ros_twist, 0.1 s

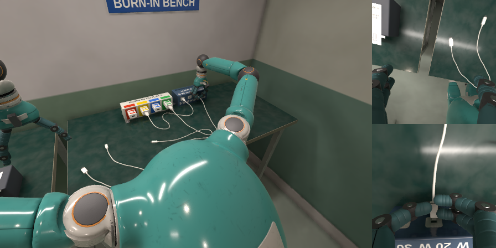R 563 -490 46, 2 3 -100, 11 99 3, 4, tips 0 -12 130, 12 8 130, -12 11 131. L 391 301 224, -1 0 -100, 0 -100 0, 126, tips 0 75 145, 12 -74 147, -12 -74 147. Base. Camera -158 182 600, 62 -49 -62, -61 -79 2

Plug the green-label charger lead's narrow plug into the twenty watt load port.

right_twist: {linear: {x: 0.017, y: -0.003, z: 0.000}, angular: {x: 0.00, y: 0.00, z: 0.00}}
right_gripper: {position: 0.000}
right_thumb: {thumb_x: 0.000, thumb_y: 0.000, thumb_z: 0.000}
right_index: {index_x: 0.000, index_y: 0.000, index_z: 0.000}
right_middle: {middle_x: 0.000, middle_y: 0.000, middle_z: 0.000}
left_twist: {linear: {x: 0.000, y: 0.000, z: 0.000}, angular: {x: 0.00, y: 0.00, z: 0.00}}
left_gripper: {position: 0.126}
left_thumb: {thumb_x: 0.000, thumb_y: 0.000, thumb_z: 0.000}
left_index: {index_x: 0.000, index_y: 0.000, index_z: 0.000}
left_middle: {middle_x: 0.000, middle_y: 0.000, middle_z: 0.000}
cmd_vel: {linear: {x: 0.000, y: 0.000}, angular: {z: 0.00}}
